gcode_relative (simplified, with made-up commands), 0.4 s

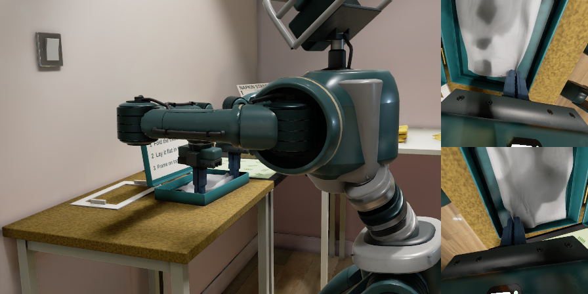R 406 -225 29, 4 0 -100, 100 1 4, 2. L 402 -16 29, 4 0 -100, -100 -1 -4, 2. Base. Camera -262 1043 363, 48 -86 -17, -87 -49 -3

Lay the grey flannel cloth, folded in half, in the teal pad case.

T1 G91 G1 X-4.2 Y-0.6 Z-5.1 A-0.2 B1.1 C0.0 S18.8
T2 G91 G1 X-3.7 Y-0.2 Z-4.7 A-0.2 B1.1 C0.0 S18.8
